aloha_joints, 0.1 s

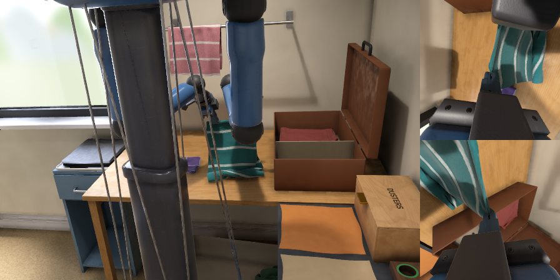R joints -27 -2 111 -22 -83 -73, 502 -93 996, 54 -14 -83, 84 18 52, 3. L joints -28 -6 116 -10 -79 -54, 471 51 996, 53 -9 -84, -84 -18 -51, 2. Torso joints 811. Base. Camera -895 -507 1516, 85 37 -38, 37 -93 -8
[-0.489, -0.110, 2.031, -0.177, -1.375, -0.936, 0.02, -0.475, -0.027, 1.935, -0.387, -1.453, -1.277, 0.03, 0.811, 0.000, 0.000, 0.000]

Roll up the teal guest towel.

[-0.499, -0.108, 2.070, -0.220, -1.371, -0.942, 0.05, -0.475, -0.025, 1.976, -0.405, -1.439, -1.278, 0.05, 0.811, 0.000, 0.000, 0.000]
